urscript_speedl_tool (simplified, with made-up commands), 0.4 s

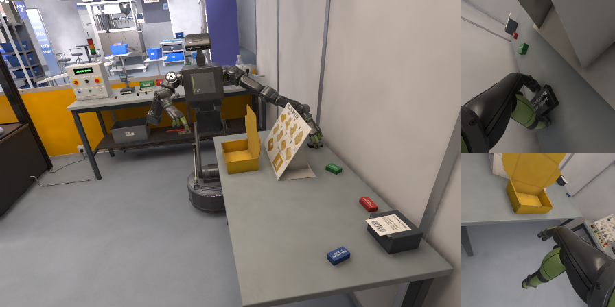R -349 582 1460, 0 100 1, 77 1 -64, 96, tips 15 -12 123, 24 106 124, 6 106 126, -10 40 66, -21 39 60. L 457 733 1426, 34 94 -1, -4 2 100, 71, tips 15 -4 124, 23 -89 125, 6 -90 125, -10 -40 66, -22 -39 59. Base. Camera 1530, -4 47 88, 100 8 0

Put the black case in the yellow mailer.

right: speedl(in_tool([0.001, 0.001, 0.000, 0.00, 0.00, 0.00]), a=5)
right: rq_move(0)
right: set_thumb([0.000, 0.000, 0.000])
right: set_index([0.000, 0.000, 0.000])
right: set_middle([0.000, 0.000, 0.000])
right: set_ring([0.000, 0.000, 0.000])
right: set_little([0.000, 0.000, 0.000])
left: speedl(in_tool([-0.001, 0.002, 0.001, 0.00, 0.00, 0.00]), a=5)
left: rq_move(100)
left: set_thumb([0.000, -0.025, 0.001])
left: set_index([0.001, 0.022, 0.000])
left: set_middle([0.000, 0.021, 0.000])
left: set_ring([0.000, 0.000, 0.000])
left: set_little([0.000, 0.000, 0.000])
set_base([0.000, 0.000, 0.000])
